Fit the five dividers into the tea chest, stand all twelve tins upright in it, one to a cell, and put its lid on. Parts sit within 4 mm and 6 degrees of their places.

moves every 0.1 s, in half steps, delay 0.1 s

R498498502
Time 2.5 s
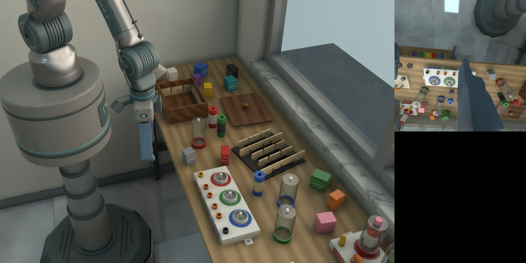C539 R466677460501600500489500599090e421539501

E508510
E529534
E558568
E585601
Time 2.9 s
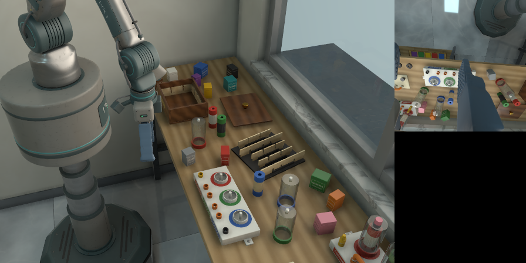C539 R466677460501600500489500599090e421540501

E601621
E603622
E588604
E560571
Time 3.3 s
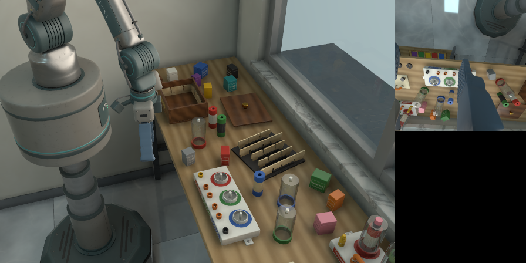C539 R466677460501600500489500599090e421540501

hold
hold
hold
hold
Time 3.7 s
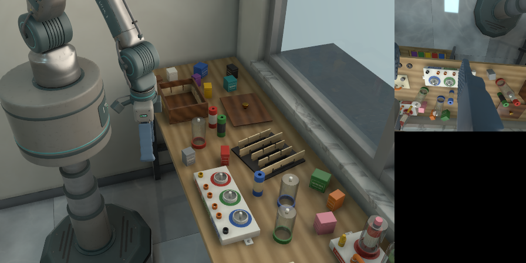C539 R466677460501600500489500599090e421540501

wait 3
R498502502
R498514502e502520498
R498532502e500536500
R498546502e502550498
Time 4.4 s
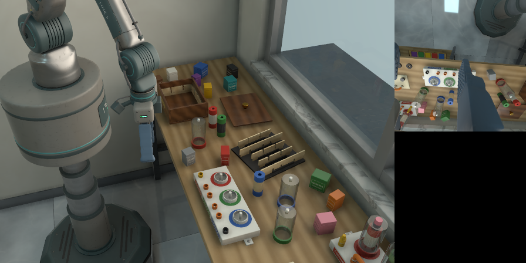C539 R466680460501600500489500599090e421543501

R498554502e507552495
R498552502e507550495
R498546502e504548496
R498540502e500544500
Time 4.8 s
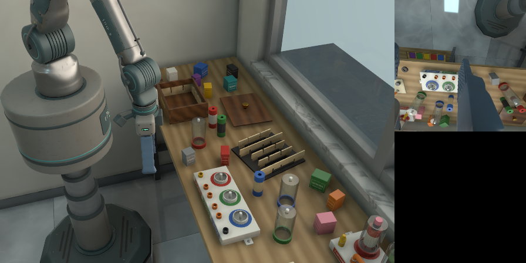C539 R466690460501600500489500599090e422553500

R496538504e500544500
R496540504e500544500
R498540502e502544500
R498540502e502546498
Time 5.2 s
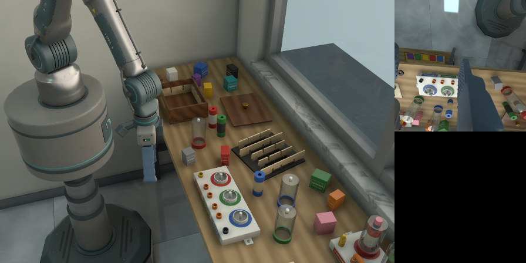C539 R465698460501600500489500599090e421559500

R498538502e500544500
R498532502e498542504
R498518502e496530504
hold
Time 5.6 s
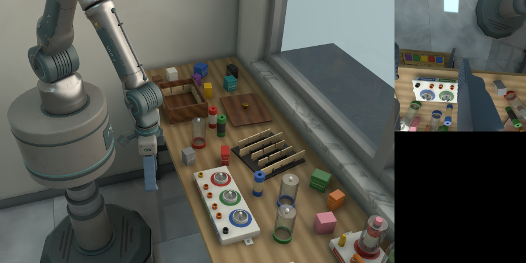C539 R465707460500600500489500599090e421569501

hold
hold
hold
hold
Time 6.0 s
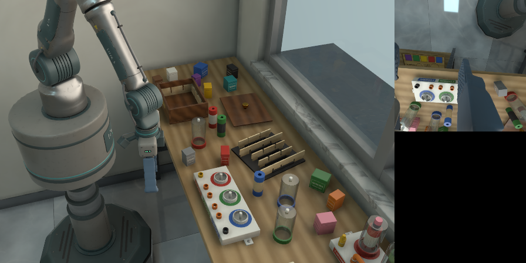C539 R465707460501600500489500599090e420569501

hold
B504495500
B512486500
B522474500
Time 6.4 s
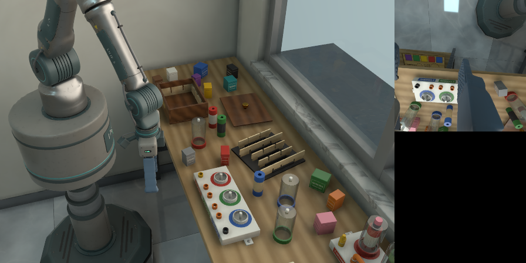C539 R466707459501600500489500599090e421569501

B530465500
B537457499
B541452499
B544449499
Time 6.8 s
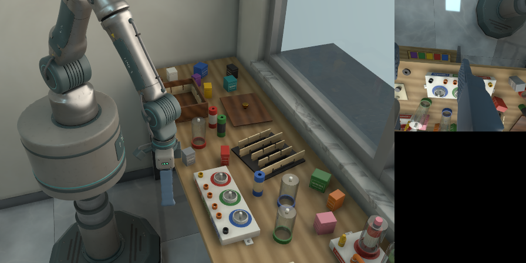C539 R480707446501600500489500599090e433570489

B544449500
B543450500
B539455500
B533462499
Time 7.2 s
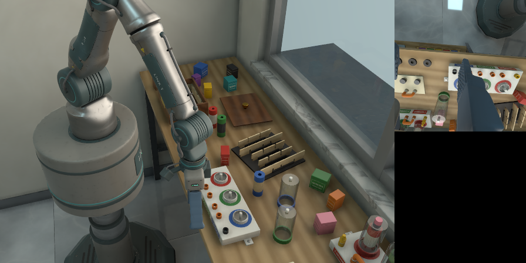C539 R500707427500600500489500599090e453569470

B525471499
R496496504 B516480500
hold
hold
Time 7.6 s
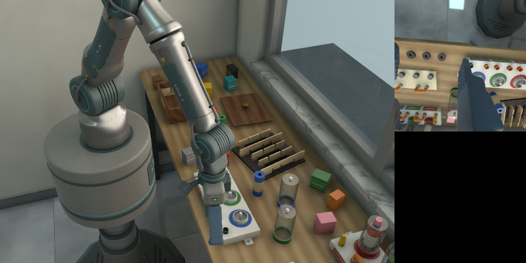C539 R510707417500600500490500599090e465569459

hold
hold
hold
hold
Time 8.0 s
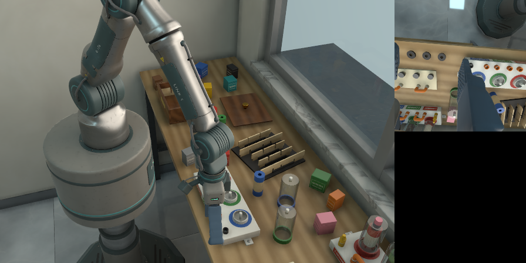C539 R510707417501600500490500599090e465569458

hold
hold
R511498529500496500460
R526498559500494500460
R541498587500490500460
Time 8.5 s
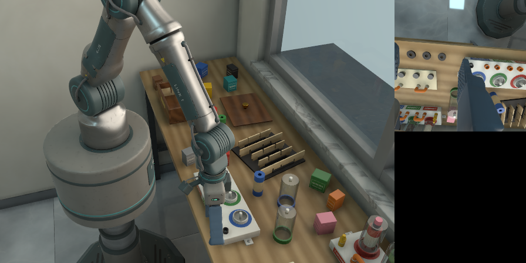C539 R510707418501600500489500599090e465569459

R545496598500490500460
R546498605500488500460
R548498605500488500462
R548498606500488498500
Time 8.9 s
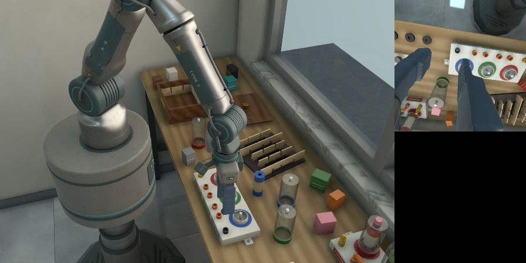C539 R519707437500600499482500598049e469568468

R548496606502488498500
R546496605502488498500
R549498604502488500500
R548498606500488500500
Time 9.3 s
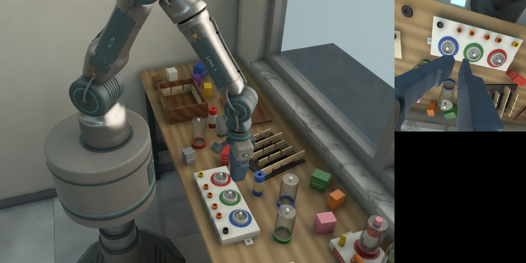C539 R530707458500600499474501597012e474568478

R549498606501488498500
R549498605503488499500
R549498605503488499500
R550498605503488499500
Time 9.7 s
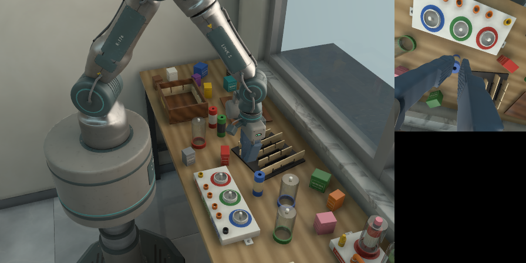C539 R540707479500600499466501594012e479570488

R550498605503488499500
R549498604502488501500
R549500604500488500500
R550502604501488498500
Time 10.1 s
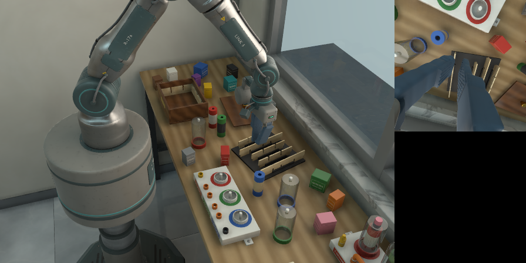C539 R550707500500600500458500591012e485573498

R549508601501488498500
R545524597503490499500
R542546588503490499500
R530574565503492499500
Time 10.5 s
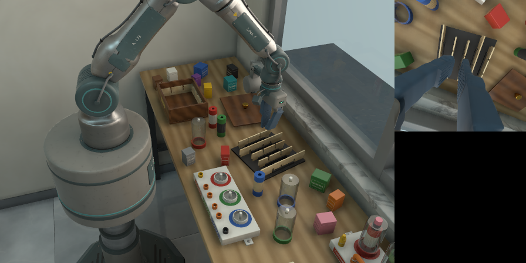C539 R560709520500600499451501587012e492580508

R519592543
R508588521501498498500
R503566507
R498536499
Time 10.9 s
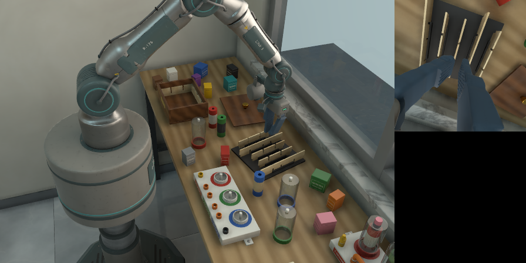C539 R565726531499600500448500585012e502592515

hold
hold
hold
hold
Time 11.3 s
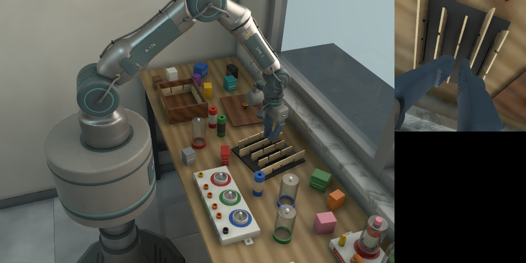C539 R565731531500600500448500585012e504595516

hold
hold
R497496498
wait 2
R498496499
hold
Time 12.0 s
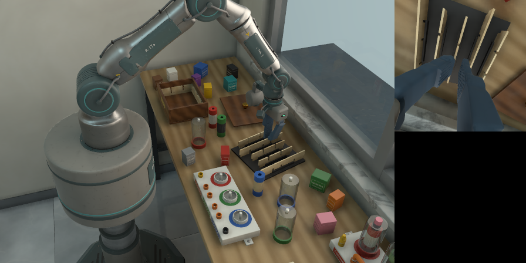C539 R565730531500600500448500585012e504594516

hold
R501522494
R505546489
R505560489499500502500
R504552493
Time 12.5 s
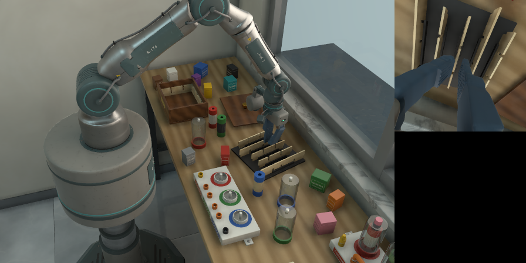C539 R566737529500600500448500585012e506598516

R500542496
R500532496
R499516497
hold
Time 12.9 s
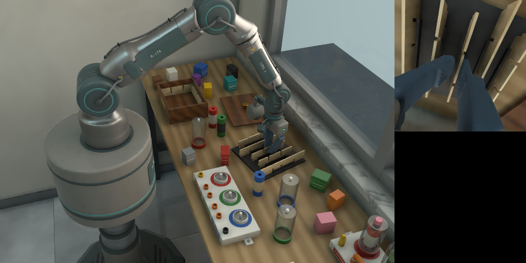C539 R566745529499600499448500585012e511605516

hold
R498498499500500500488
R498498499
hold
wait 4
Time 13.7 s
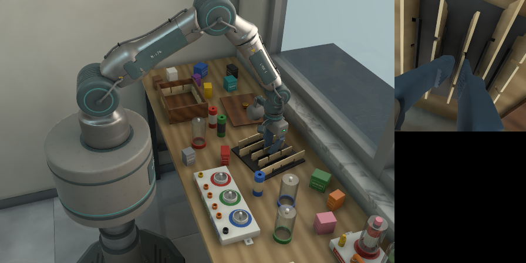C539 R566745529499600499448500585008e511605516

hold
hold
hold
R498472499
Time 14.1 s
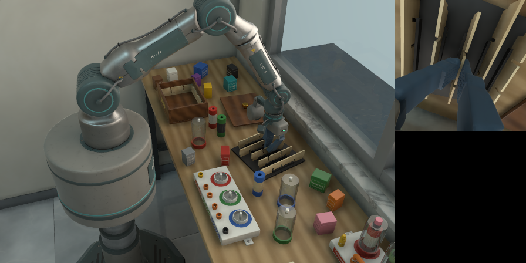C539 R566745529499600499448500585003e511605516

R498444499
R498410499501500498500
R495396501
R483392513
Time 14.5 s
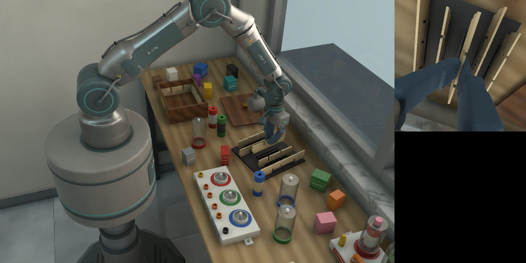C539 R566733529500600500448500585003e507598515

R468402530500502500500
R445434551500504500500
R427464568499506502500
R417488579501506503500
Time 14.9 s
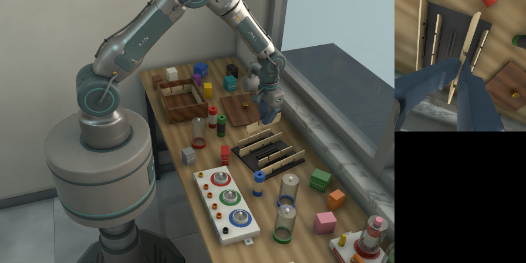C539 R559717536501600500449501586003e496585516

R415494580502506501500
R415498578502506501500
R415498577500506500500
R416498578502506501500
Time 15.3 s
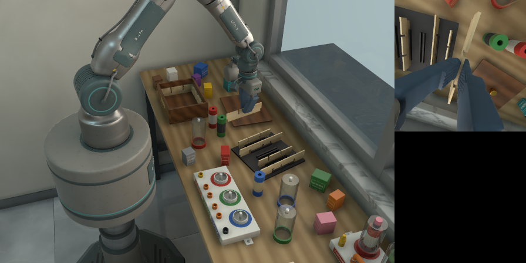C539 R542716552500600499453501588003e487580524

R417496578502506501500
R416496578502506501500
R416498577502506501500
R416498578502506501500
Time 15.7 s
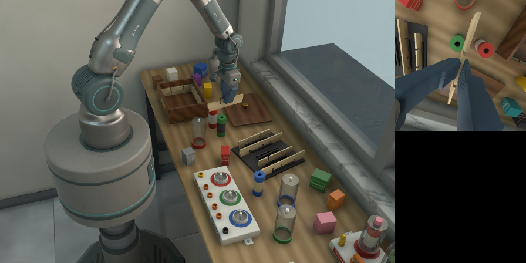C539 R525716569501600499457501590003e478577533

R415498578502508501500
R416498579502506501500
R416498577502506501500
R415496577502506501500
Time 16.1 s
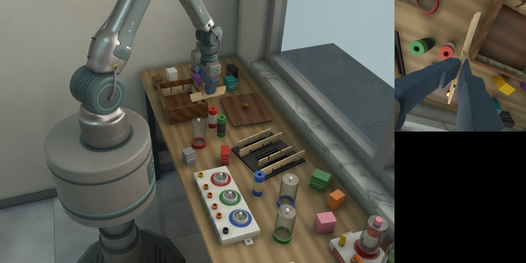C539 R508716585501600500461501592003e469576542

R416496578502506501500
R415498578502506501500
R417502577502506501500
R420516573502506501500
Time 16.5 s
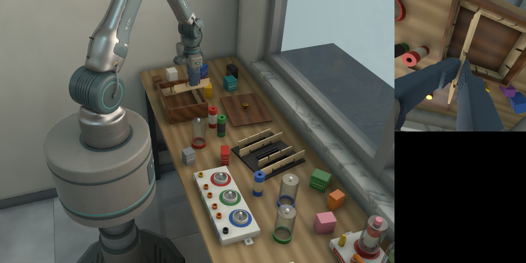C539 R490716603501600500466500594003e458578552

R430532564501506503500
R454548541
R479550518
R493534502
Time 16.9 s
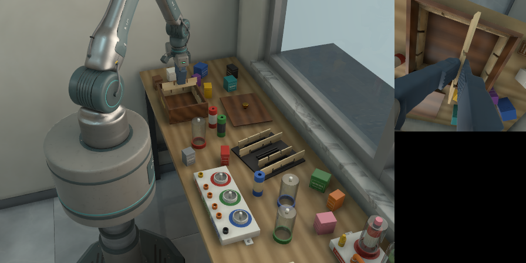C539 R480724612500600499468500595003e455583560

R498512499
R499498497501500498500
hold
hold
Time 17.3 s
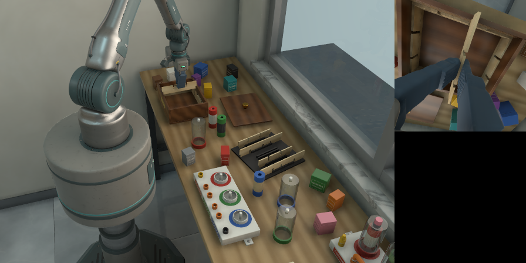C539 R480727612500600500468500595003e456585562

hold
R506504502506500496500
R511510504509502490500
R510516501509502492500
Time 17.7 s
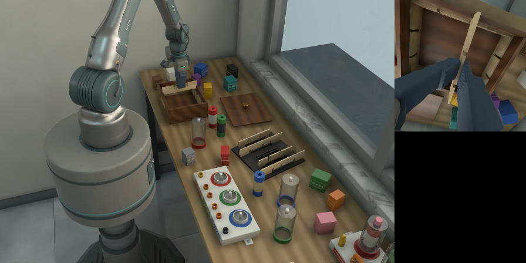C539 R481728613503600503469498595003e456585562

R503514499
R497510497
R495504496
R495504496498500508500
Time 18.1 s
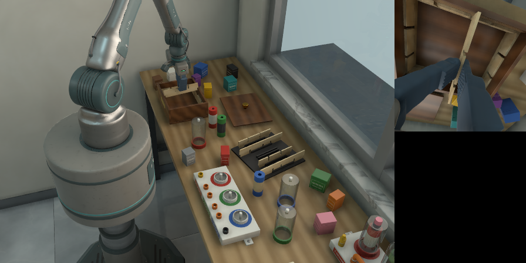C539 R481731613504600505469497595003e456586563

R497508497496500513500
R499512497496500513500
R500512500
R500514500
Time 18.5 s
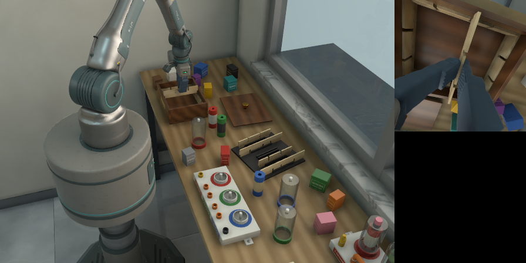C539 R481733613497600503469497595003e459589564

R499518497
R499518497
R499516497
R498512499
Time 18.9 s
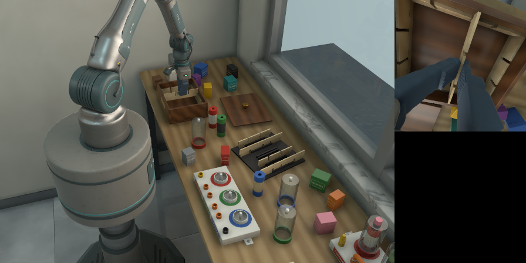C539 R481737613497600503469497595003e460591566

R499510497
hold
hold
hold
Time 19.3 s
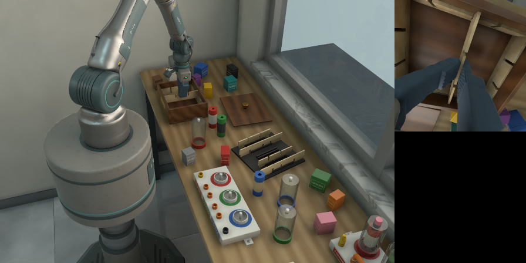C539 R481739613497600503469497595003e461593568

R496504499501500498500
R496512499501500496500
R497518497
R499518497
R499518497
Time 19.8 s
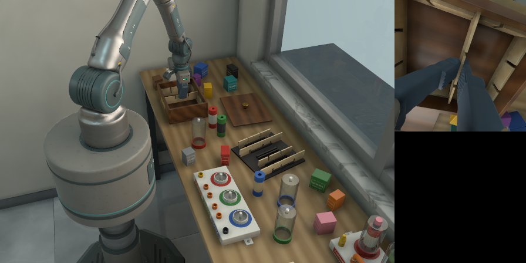C539 R481742613499600503469497595003e461595569

R498514499
R498510499499500502500
R499508497499500502510
R501504498499500502504
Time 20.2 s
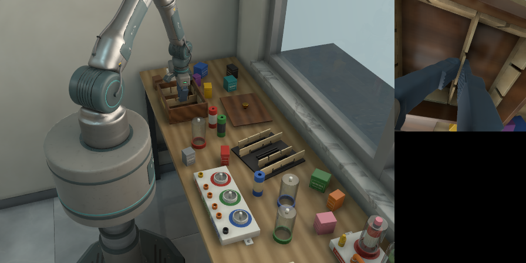C539 R481745613498600503469497595003e461597570

hold
hold
R499502497
hold
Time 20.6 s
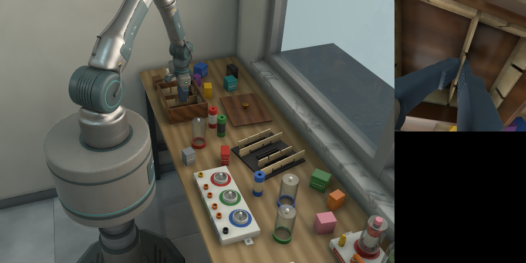C539 R481745613498600502469497595003e462597571

hold
hold
hold
hold
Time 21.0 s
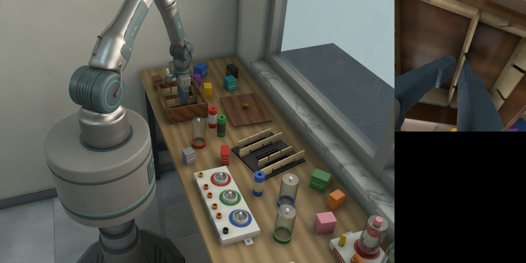C539 R481746613497600502469497595010e462598571

hold
R498466499
R497432501
R497400501501500498500
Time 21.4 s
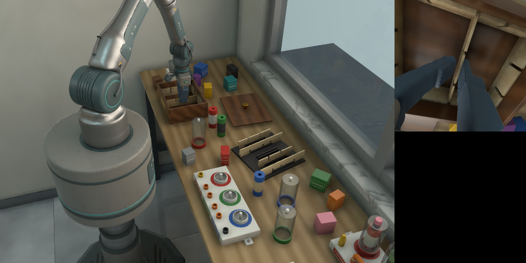C539 R481740613497600503469497595010e460594568

R502394494499500497500
R521404480497498497500
R544426462495496496500
R565460441494494498500
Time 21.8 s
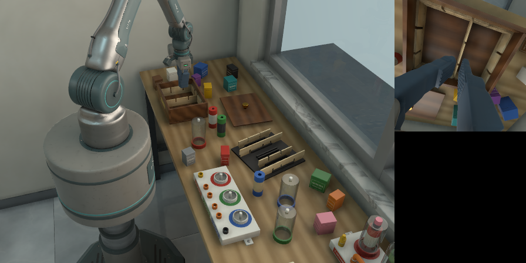C539 R484723611499600502468498595010e457584560

R577484429498492499500
R583496421500492500500
R584498422500492500500
R583498422498492499500
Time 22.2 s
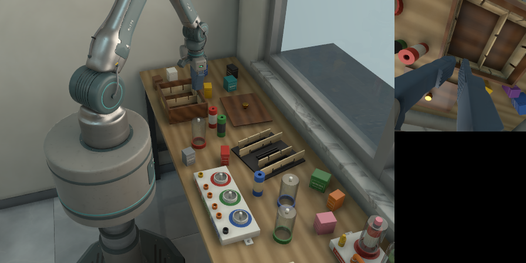C539 R501720595499600501463499593010e466580549

R584498424498492499500
R584496422499492497500
R583498423499492497500
R583498423498492499500
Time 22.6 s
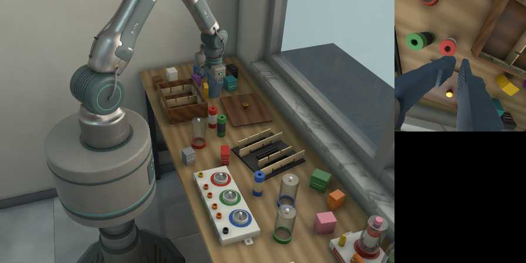C539 R519720580500600500457500590010e475580541

R585498422500494500500
R584498423500494500500
R583498423499492497500
R584498424499492497500
